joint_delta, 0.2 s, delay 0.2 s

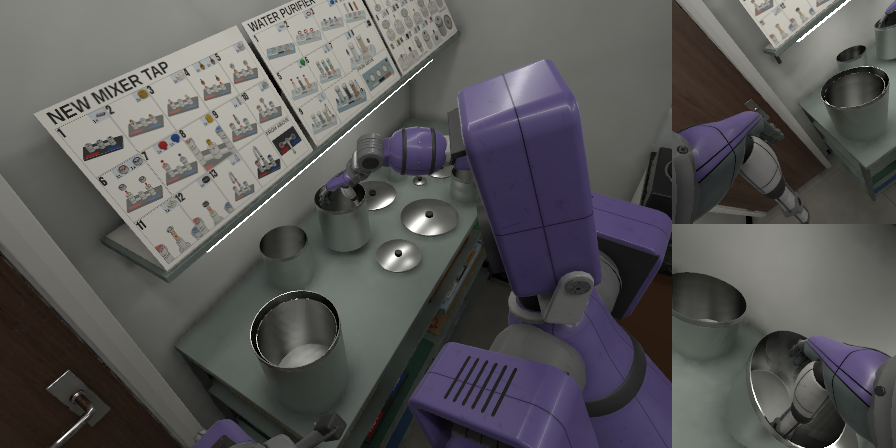R joints 122 43 -86 79 -108 66 -146, 666 -219 129, -7 0 -100, 99 8 -7, 96, tips 12 -4 123, 21 118 116, 5 110 120, -11 112 117. L joints 5 75 84 126 97 -111 23, 305 408 301, 0 0 -100, -100 0 0, 96, tips 15 12 123, 21 -106 124, 4 -106 125, -13 -107 122. Torso joints 364. Base. Camera 65 436 847, 53 -54 -65, -78 -62 -11

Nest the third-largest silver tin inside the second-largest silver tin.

R550527505618531541540500t503478492i500501499m499510496r499508496 L501501501499501499500500 T499 B500500500
